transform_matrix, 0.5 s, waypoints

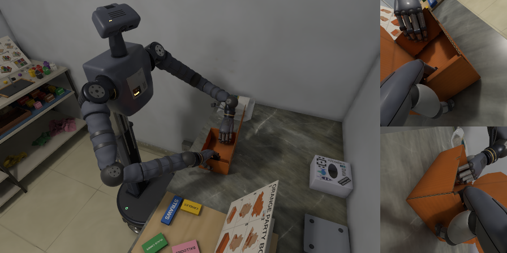R 538 -43 939, 50 18 -85, -17 98 11, 27, tips 15 32 123, 21 75 125, 4 72 124, -12 70 122, -28 72 109. L 515 179 919, 3 -2 -100, -10 100 -2, 27, tips 15 -26 125, 22 -71 127, 4 -67 125, -12 -67 122, -28 -69 109. Base. Camera 794 -743 1875, -35 66 -67, 89 45 -3
right matrix: -0.850 -0.170 0.499 0.538 -0.091 0.979 0.180 -0.043 -0.520 0.108 -0.848 0.939; gripper: 0.027; thumb: 0.015 0.032 0.123; index: 0.021 0.075 0.125; middle: 0.004 0.072 0.124; ring: -0.012 0.070 0.122; little: -0.028 0.072 0.109
left matrix: -0.995 -0.096 0.034 0.515 -0.097 0.995 -0.017 0.179 -0.032 -0.021 -0.999 0.919; gripper: 0.027; thumb: 0.015 -0.026 0.125; index: 0.022 -0.071 0.127; middle: 0.004 -0.067 0.125; ring: -0.012 -0.067 0.122; little: -0.028 -0.069 0.109
base: 0.000 0.000 0.000

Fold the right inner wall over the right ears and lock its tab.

right matrix: -0.813 -0.191 0.550 0.538 -0.092 0.975 0.203 -0.045 -0.575 0.114 -0.810 0.936; gripper: 0.008; thumb: 0.017 0.050 0.117; index: 0.020 0.062 0.123; middle: 0.004 0.068 0.124; ring: -0.012 0.067 0.122; little: -0.028 0.070 0.109
left matrix: -0.994 -0.096 0.042 0.510 -0.096 0.995 0.012 0.180 -0.043 0.008 -0.999 0.907; thumb: 0.015 -0.027 0.124; index: 0.021 -0.070 0.126; middle: 0.004 -0.066 0.125; little: -0.027 -0.070 0.109
